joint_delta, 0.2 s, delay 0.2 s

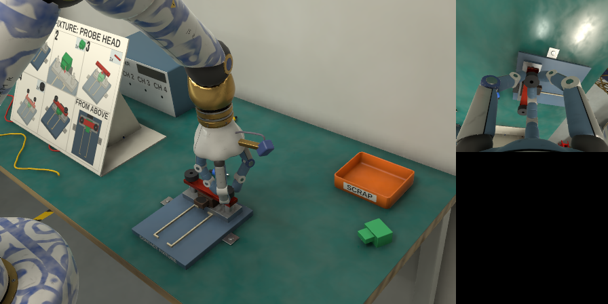R joints 37 41 35 108 -34 42 -144, 499 -78 71, 0 0 -100, -95 32 0, 22, tips 0 -20 146, 16 10 146, -15 9 146. Torso joints 527. Base. Camera 8 -615 651, 57 60 -57, 67 -73 -11

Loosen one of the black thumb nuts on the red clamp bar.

R540518553501454518312485t500510496i487491493m516492491 B500500500
